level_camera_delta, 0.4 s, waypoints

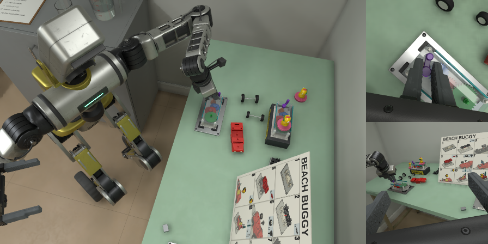R -351 650 226, 95 7 29, 30 -4 -95, 110. L 110 895 663, 41 90 11, 26 0 -96, 13. Base. Camera 961, -1 85 52, 100 1 0

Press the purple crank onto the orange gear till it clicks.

L499503500500500500487
